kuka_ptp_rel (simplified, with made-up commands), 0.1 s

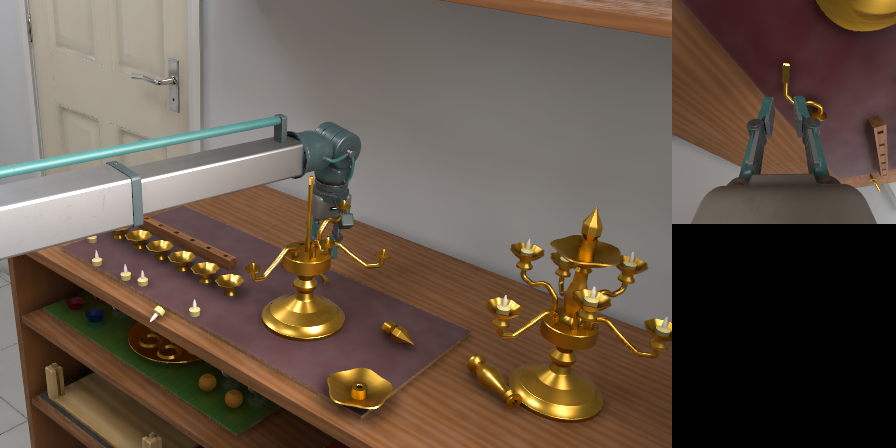R joints 8 90 292 292 6 -88 110, 1094 -132 67, 5 9 -99, -88 48 0, 24. Torso joints 615. Base. Camera 53 -962 721, 72 56 -41, 63 -77 7

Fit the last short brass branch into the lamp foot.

PTP_REL {A1 0.01, A2 -0.41, A3 -0.6, A4 -0.6, A5 -0.04, A6 0.52, A7 1.41}
